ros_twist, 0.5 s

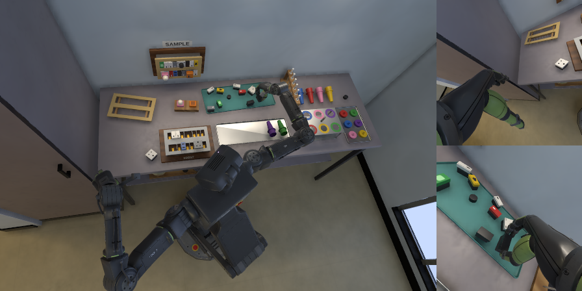R 356 -626 89, -1 -1 -100, 97 -24 0, 39, tips 15 20 124, 25 74 125, 7 74 125, -10 40 60, -21 40 54. L 301 355 306, 0 0 -100, -100 0 0, 96, tips 15 12 123, 21 -106 124, 4 -106 125, -13 -107 122, -28 -104 102. Base. Camera -131 301 1377, 26 -35 -90, -63 -77 11

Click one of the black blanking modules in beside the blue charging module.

right_twist: {linear: {x: 0.002, y: 0.226, z: 0.069}, angular: {x: 0.00, y: 0.00, z: 1.16}}
right_gripper: {position: 0.024}
right_thumb: {thumb_x: 0.000, thumb_y: 0.000, thumb_z: 0.000}
right_index: {index_x: 0.000, index_y: 0.000, index_z: 0.000}
right_middle: {middle_x: 0.000, middle_y: 0.000, middle_z: 0.000}
right_ring: {ring_x: 0.000, ring_y: 0.002, ring_z: -0.003}
right_little: {little_x: -0.001, little_y: 0.002, little_z: -0.002}
left_twist: {linear: {x: 0.000, y: 0.001, z: 0.000}, angular: {x: 0.00, y: 0.00, z: 0.00}}
left_gripper: {position: 0.096}
left_thumb: {thumb_x: 0.000, thumb_y: 0.000, thumb_z: 0.000}
left_index: {index_x: 0.000, index_y: 0.000, index_z: 0.000}
left_middle: {middle_x: 0.000, middle_y: 0.000, middle_z: 0.000}
left_ring: {ring_x: 0.000, ring_y: 0.000, ring_z: 0.000}
left_little: {little_x: 0.000, little_y: 0.000, little_z: 0.000}
cmd_vel: {linear: {x: 0.000, y: 0.000}, angular: {z: 0.000}}
